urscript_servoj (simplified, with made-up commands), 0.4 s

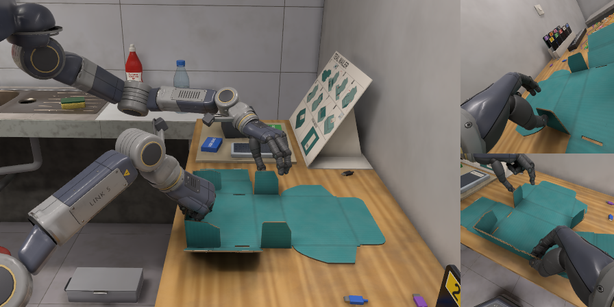R joints 42 44 -73 106 43 -75 51, 471 -39 847, -17 43 -89, 99 10 -14, 0, tips 16 34 124, 21 46 124, 6 47 123, -10 43 56, -22 41 51. L joints 38 60 -70 63 105 -41 -54, 659 102 876, 29 -42 -86, -56 65 -51, 52, tips 14 -13 125, 23 -80 126, 7 -80 125, -10 -41 66, -21 -39 59. Torso joints 509. Base. Camera 550 -839 1335, 0 92 -40, 100 0 1
right: servoj([0.7325, 0.7686, -1.2711, 1.8418, 0.7458, -1.3161, 0.8937])
right: rq_move(255)
right: set_thumb([0.016, 0.034, 0.124])
right: set_index([0.021, 0.046, 0.124])
right: set_middle([0.006, 0.047, 0.123])
right: set_ring([-0.010, 0.043, 0.056])
right: set_little([-0.022, 0.041, 0.051])
left: servoj([0.6694, 1.0417, -1.2164, 1.1069, 1.8297, -0.7139, -0.9388])
left: rq_move(116)
left: set_thumb([0.014, -0.013, 0.125])
left: set_index([0.023, -0.080, 0.126])
left: set_middle([0.007, -0.080, 0.125])
left: set_ring([-0.010, -0.041, 0.066])
left: set_little([-0.021, -0.039, 0.059])
set_torso([0.509])
set_base([0.000, 0.000, 0.0000])

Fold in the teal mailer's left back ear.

right: servoj([0.7290, 0.7614, -1.2811, 1.8248, 0.7395, -1.3153, 0.8903])
right: set_thumb([0.019, 0.065, 0.110])
right: set_index([0.019, 0.035, 0.118])
right: set_middle([0.004, 0.036, 0.117])
right: set_ring([-0.010, 0.043, 0.055])
right: set_little([-0.021, 0.041, 0.052])
left: servoj([0.5315, 1.0879, -1.2890, 1.0400, 1.7772, -0.6631, -0.8914])
left: rq_move(119)
left: set_thumb([0.015, -0.015, 0.124])
left: set_index([0.023, -0.081, 0.126])
left: set_ring([-0.010, -0.040, 0.066])
set_torso([0.508])
set_base([0.000, 0.000, -0.0002])
